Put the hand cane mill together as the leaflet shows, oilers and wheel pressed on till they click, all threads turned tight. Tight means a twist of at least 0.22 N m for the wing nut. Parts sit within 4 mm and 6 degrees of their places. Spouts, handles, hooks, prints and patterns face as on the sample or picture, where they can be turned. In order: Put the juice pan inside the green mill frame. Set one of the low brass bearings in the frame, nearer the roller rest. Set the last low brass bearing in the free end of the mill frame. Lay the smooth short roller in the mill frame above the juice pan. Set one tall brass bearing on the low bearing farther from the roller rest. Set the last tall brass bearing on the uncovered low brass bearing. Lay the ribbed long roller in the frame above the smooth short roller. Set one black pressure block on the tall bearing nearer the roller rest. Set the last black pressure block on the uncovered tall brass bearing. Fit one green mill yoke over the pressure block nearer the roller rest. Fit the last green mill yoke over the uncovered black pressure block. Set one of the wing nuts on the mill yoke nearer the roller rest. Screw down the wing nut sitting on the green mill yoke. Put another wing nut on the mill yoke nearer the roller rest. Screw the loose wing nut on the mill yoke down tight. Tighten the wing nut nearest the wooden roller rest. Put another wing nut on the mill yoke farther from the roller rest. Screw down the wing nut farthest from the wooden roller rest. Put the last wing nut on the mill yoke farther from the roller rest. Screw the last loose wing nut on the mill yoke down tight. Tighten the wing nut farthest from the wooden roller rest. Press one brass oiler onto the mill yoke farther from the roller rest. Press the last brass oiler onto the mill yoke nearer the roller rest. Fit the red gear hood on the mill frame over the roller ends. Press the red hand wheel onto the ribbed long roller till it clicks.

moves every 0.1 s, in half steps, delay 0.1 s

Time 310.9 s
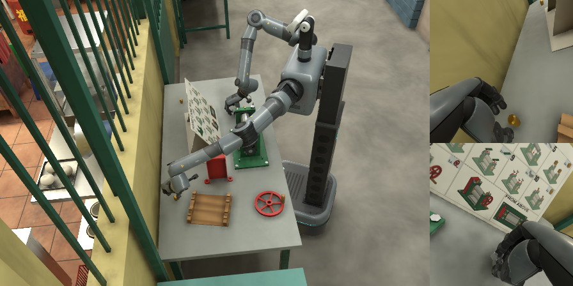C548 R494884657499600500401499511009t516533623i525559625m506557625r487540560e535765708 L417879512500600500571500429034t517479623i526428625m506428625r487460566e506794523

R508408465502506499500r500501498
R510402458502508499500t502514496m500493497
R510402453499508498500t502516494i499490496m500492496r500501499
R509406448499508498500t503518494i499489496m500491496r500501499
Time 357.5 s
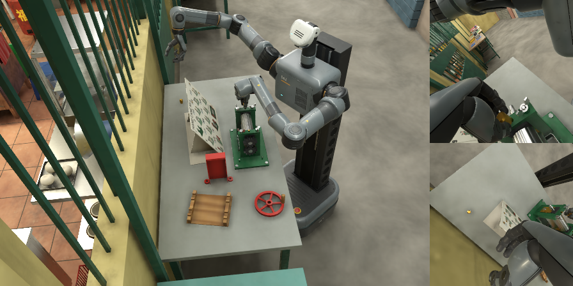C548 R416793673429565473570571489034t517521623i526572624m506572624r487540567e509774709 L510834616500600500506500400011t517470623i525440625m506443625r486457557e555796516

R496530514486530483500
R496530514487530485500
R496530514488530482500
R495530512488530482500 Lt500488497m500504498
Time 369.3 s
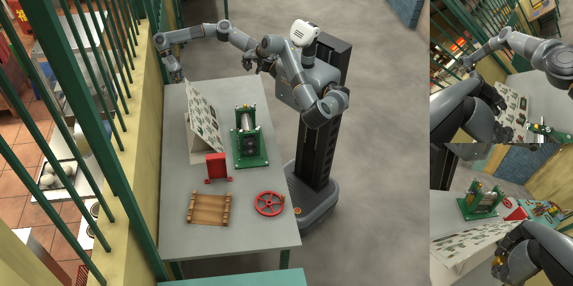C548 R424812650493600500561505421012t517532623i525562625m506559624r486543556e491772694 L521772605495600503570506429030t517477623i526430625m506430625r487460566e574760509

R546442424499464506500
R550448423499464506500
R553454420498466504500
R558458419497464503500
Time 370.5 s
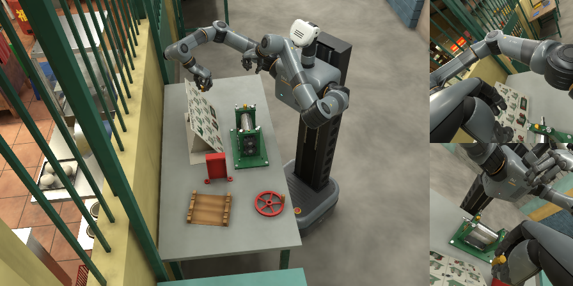C548 R462792601489599489599510488012t517532623i525562625m506559624r486543556e483764679 L521772605495600503570506429030t517477623i526430625m506430625r487460566e573760509

R573518438500462500500
R573526440500462500500
R572532446502464499500e487494449
R573538450503464500500
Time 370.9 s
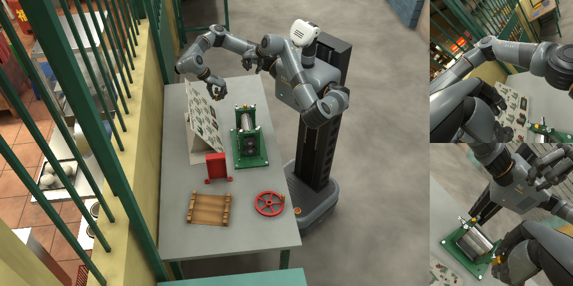C548 R479797587492599487598510516012t517532623i525562625m506559624r486543556e480763668 L521772605495600503570506429030t517477623i526430625m506430625r487460566e573760509

R570546456503462500500
R568554463503462500500
R566560470503464500500
R562564478503464500500
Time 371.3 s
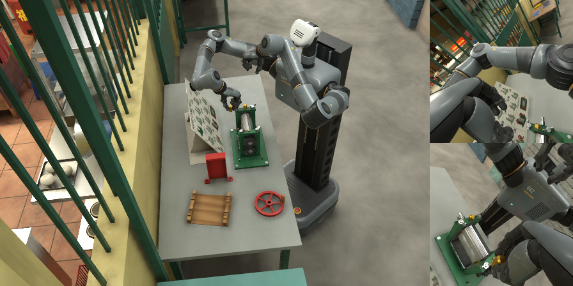C548 R496810578495599489588510547012t517532623i525562625m506559624r486543556e476764653 L521772605495600503570506429030t517477623i526430625m506430625r487460566e573760509

R557566484504464499500
R554568490504464499500e497514448
R547566495507466499500
R539560497512468498500
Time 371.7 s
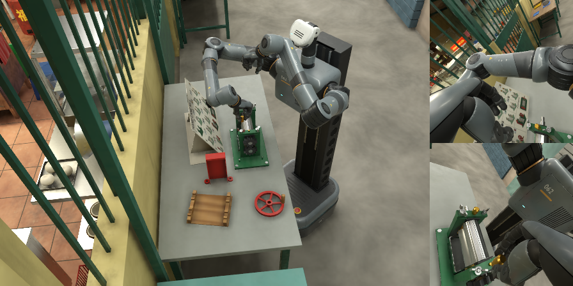C548 R508824575498600492572507569012t517532623i525562625m506559624r486543556e475768642 L521772605495600503570506429030t517477623i526430625m506430625r487460566e573760509

R528552500512474498500
R518542500510480500500
R510528502507488499500
R506518501
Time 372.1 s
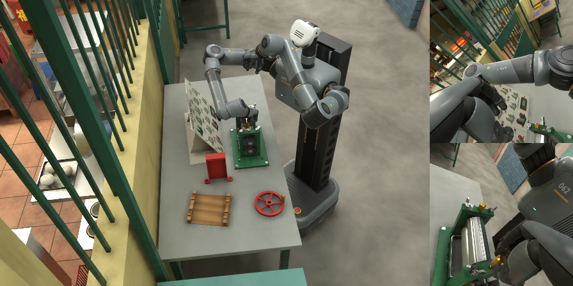C548 R512833576500600499561501579012t517532623i525562625m506559624r486543556e475771635 L521772605495600503570506429030t517477623i526430625m506430625r487460566e573760509

hold
R500502500501500502500
hold
R500500500500500500500
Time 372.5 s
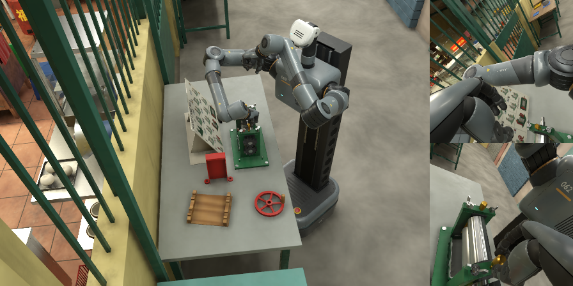C548 R512835576499600501560500580012t517532623i525562625m506559624r486543556e475772633 L521772605495600503570506429030t517477623i526430625m506430625r487460566e573760509

hold
R501502502
R503504500
R502508499503500500500
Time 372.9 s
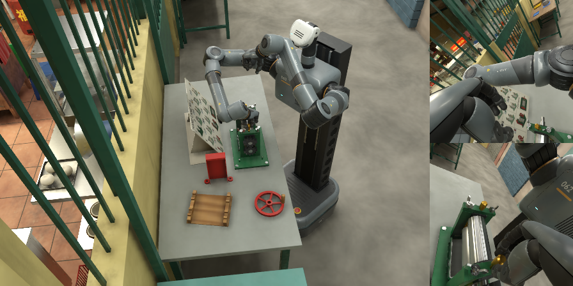C548 R513835576500600500560500580012t517532623i525562625m506559624r486543556e475772633 L521772605495600503570506429030t517477623i526430625m506430625r487460566e573760509

R502510499
R502510499
R503510500
R503510500
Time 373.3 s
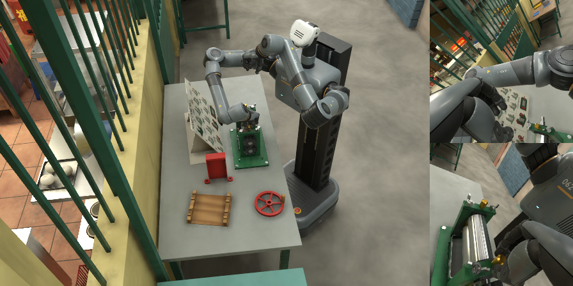C548 R513837576500600502560499580012t517532623i525562625m506559624r486543556e475773632 L521772605495600503570506429030t517477623i526430625m506430625r487460566e573760509

R501512502
R501510502
R501508502
R501500502i500494498m500496499
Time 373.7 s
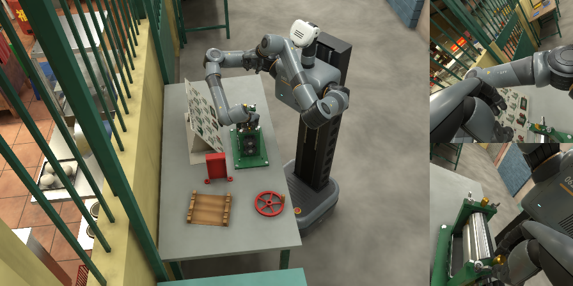C548 R513839576500600502560499580012t517532623i525561625m506558624r486543556e475774632 L521772605495600503570506429030t517477623i526430625m506430625r487460566e573760509

hold
hold
hold
hold
hold
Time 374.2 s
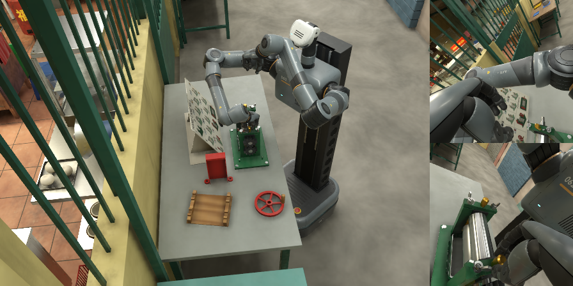C548 R513839576500600502560499580012t517531623i525561624m506558625r486543556e475774632 L521772605495600503570506429030t517477623i526430625m506430625r487460566e573760509

R501502502t502521493i499490496m500491496r500500501
R501508502t505536483i499482492m500483491r500499502
R501514502t508548471i498475488m500477486r500500501
R501518502t508548470m500478487
R501522502i498475488r500501499
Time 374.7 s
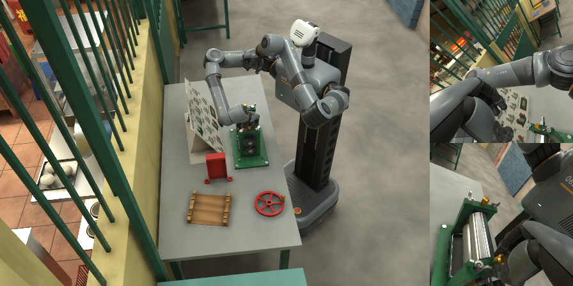C548 R513840575499600501560499580009t517533623i525560624m506557623r486543558e475774632 L521772605495600503570506429030t517477623i526430625m506430625r487460566e573760509

R501524502m500477486
R503526503i498476488r500500499
R503528503
hold
hold
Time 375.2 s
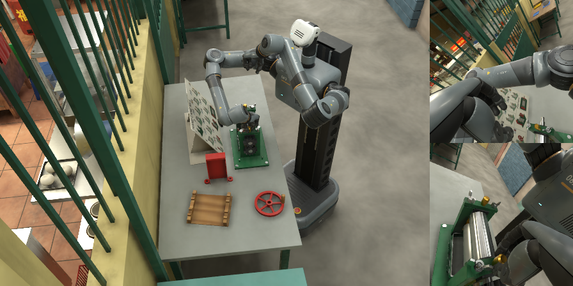C548 R513840575499600501560499580009t516533623i525559623m506556623r486543557e475775632 L521772605495600503570506429030t517477623i526430625m506430625r487460566e573760509

R500494500
R501490502
R503492500
hold
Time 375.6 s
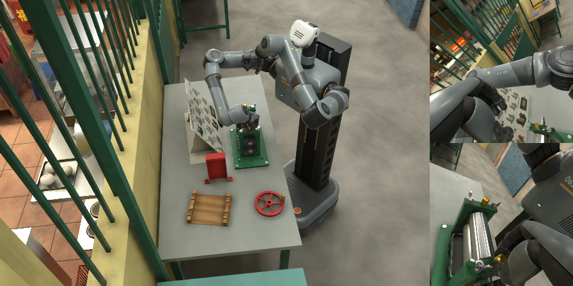C548 R513840575500600502560499580009t516533623i525560624m506557624r486543557e475775632 L520772605495600503570506429030t517477623i526430625m506430625r487460566e574760509

R504492502
hold
R503498500
hold
hold
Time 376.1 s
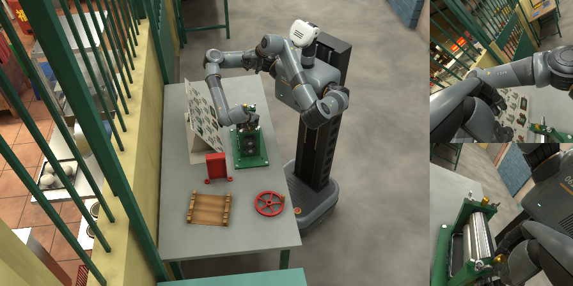C548 R513840575500600502560499580009t516533623i525560624m506557624r486543557e475775631 L521772605495600503570506429030t517477623i526430625m506430625r487460566e573760509

hold
R500500500
hold
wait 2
Rt508546472i498477489m500478486
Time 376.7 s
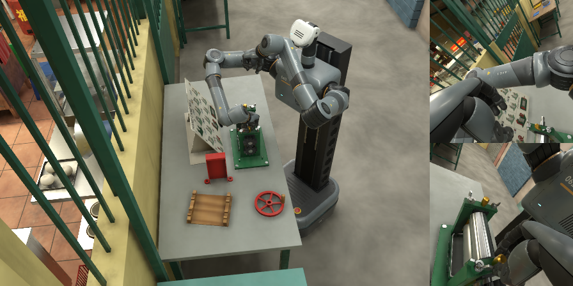C548 R513840575500600502560499580009t516533623i525560624m506557624r486543557e475775631 L521772605495600503570506429030t517477623i526430625m506430625r487460566e573760509

Rt503524491i499488496m500489495
Rt500499500i500499500m500499500
Ri500501500m500501500
R500500500t500499500i500501500m500501500
Rt500499499i500502499m500502499
R500500500t500498500i500503500m500503500
